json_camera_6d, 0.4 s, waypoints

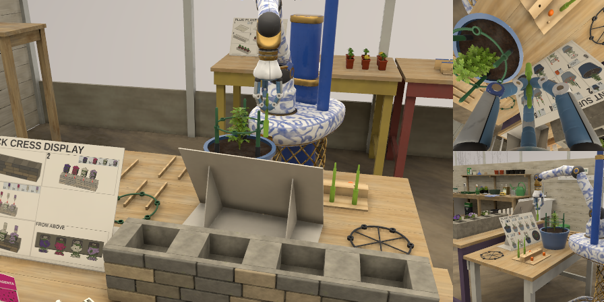R 128 -145 1444, 0 92 38, 8 38 -92, 4, tips 0 -10 146, 10 6 146, -8 5 146. Base. Camera 769, 0 -92 -39
{"arm": {"position": [0.128, -0.145, 1.444], "rotation": [0.997, -0.036, 0.075, 0.083, 0.379, -0.921], "gripper": 0.004, "thumb": [0.000, -0.010, 0.146], "index": [0.010, 0.006, 0.146], "middle": [-0.008, 0.005, 0.146]}, "base": [0.000, 0.000, 0.000]}

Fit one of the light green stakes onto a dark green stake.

{"arm": {"position": [0.011, -0.236, 1.461], "rotation": [0.951, -0.120, 0.284, 0.308, 0.368, -0.877], "gripper": 0.000, "thumb": [0.000, 0.003, 0.140], "index": [-0.006, -0.004, 0.136], "middle": [0.008, -0.005, 0.136]}, "base": [0.000, 0.000, 0.000]}
